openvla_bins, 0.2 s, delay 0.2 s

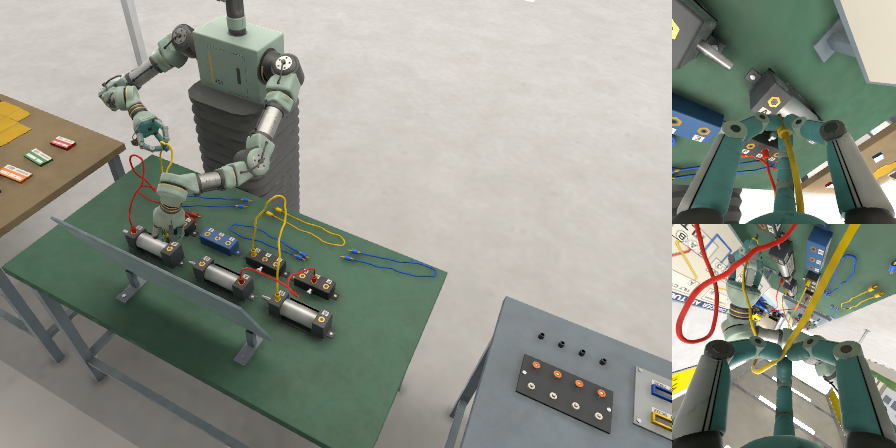R -567 -248 1535, 60 77 -23, 75 -45 49, 6, tips 0 -11 132, 9 6 132, -9 6 132. L -538 41 1474, -35 61 71, -64 40 -66, 8, tips 0 9 145, 8 -7 144, -16 -7 146. Base. Camera 1234, 6 -70 -71

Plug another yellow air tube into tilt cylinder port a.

128 128 128 128 128 128 0 128 128 128 128 128 128 128 128 128 128 128 128 128 128 128 42 130 127 127 125 128 125 126 129 130 128 128 128
